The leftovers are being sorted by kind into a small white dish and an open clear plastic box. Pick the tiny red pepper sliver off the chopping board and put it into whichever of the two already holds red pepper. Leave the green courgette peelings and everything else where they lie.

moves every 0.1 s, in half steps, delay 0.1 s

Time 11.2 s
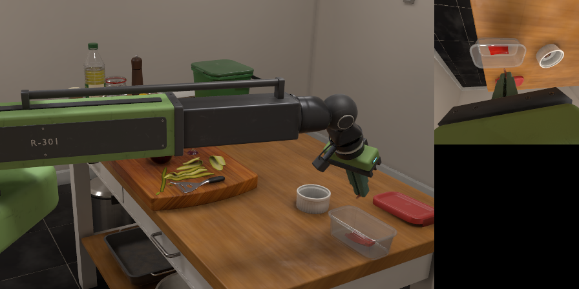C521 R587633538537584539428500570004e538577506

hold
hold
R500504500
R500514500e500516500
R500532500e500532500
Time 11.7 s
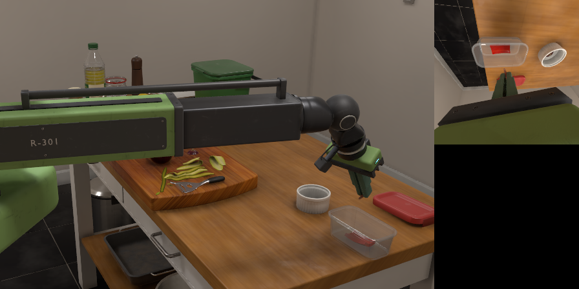C521 R587633538538584538429500570004e538577506

R500550500e502546502
R500566500e505554505
R500570500e507558505
R500570500e505558505
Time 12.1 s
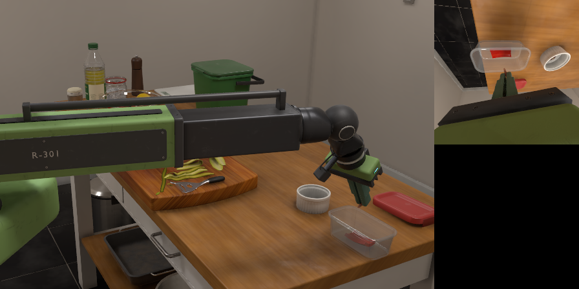C521 R587641538537585538429500570004e539586506

R500568500e504558503
R500566500e502558502
R500560500e498558498
R500550500e493556493
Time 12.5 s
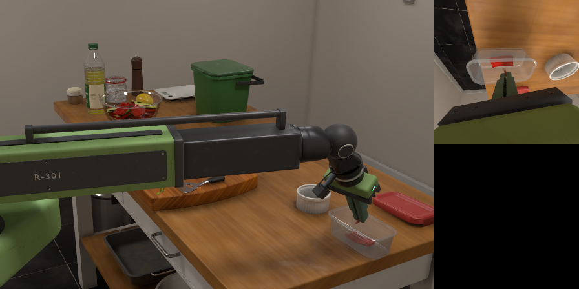C521 R587653538537585537429500570004e539596506

R500532500e495538495
hold
hold
hold
